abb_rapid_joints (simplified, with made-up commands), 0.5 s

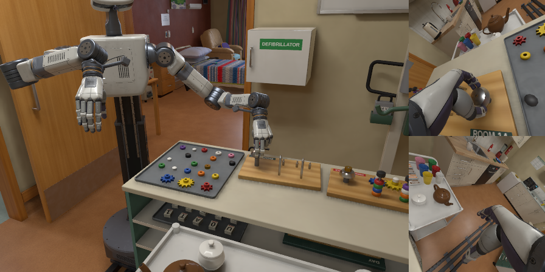R joints 88 13 -76 86 -128 90 -112, 625 21 329, 0 0 -100, 100 0 0, 96, tips 15 -12 123, 21 106 124, 4 106 125, -13 107 122, -28 104 102. L joints -8 45 33 88 62 -71 -31, 435 592 86, 0 0 -100, -100 10 0, 48, tips 15 -13 124, 24 -76 125, 7 -77 125, -10 -42 56, -22 -41 51. Torso joints 796. Base. Camera 1531 250 640, -92 10 -39, 11 99 -2
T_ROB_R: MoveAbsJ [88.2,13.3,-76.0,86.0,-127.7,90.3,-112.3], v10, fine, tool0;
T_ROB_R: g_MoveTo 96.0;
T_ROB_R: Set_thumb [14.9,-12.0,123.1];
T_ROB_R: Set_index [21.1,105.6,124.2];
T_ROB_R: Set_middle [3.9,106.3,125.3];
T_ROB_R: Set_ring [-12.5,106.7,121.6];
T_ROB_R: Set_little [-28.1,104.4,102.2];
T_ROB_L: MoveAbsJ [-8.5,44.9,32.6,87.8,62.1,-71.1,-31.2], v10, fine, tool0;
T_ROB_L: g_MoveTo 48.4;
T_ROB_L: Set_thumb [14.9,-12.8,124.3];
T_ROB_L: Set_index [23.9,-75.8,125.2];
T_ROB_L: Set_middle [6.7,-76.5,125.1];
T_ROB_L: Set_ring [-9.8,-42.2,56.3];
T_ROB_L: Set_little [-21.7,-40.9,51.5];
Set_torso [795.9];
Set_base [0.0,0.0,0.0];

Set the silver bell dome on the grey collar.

T_ROB_R: MoveAbsJ [88.2,13.4,-75.9,86.0,-127.7,90.3,-112.3], v10, fine, tool0;
T_ROB_L: MoveAbsJ [-8.6,44.4,32.3,87.4,61.9,-70.3,-31.8], v20, fine, tool0;
T_ROB_L: g_MoveTo 34.0;
T_ROB_L: Set_thumb [15.2,-22.9,123.4];
T_ROB_L: Set_index [22.8,-71.8,124.7];
T_ROB_L: Set_middle [6.6,-70.9,124.0];
T_ROB_L: Set_ring [-10.0,-42.4,56.2];
T_ROB_L: Set_little [-21.3,-40.9,51.4];
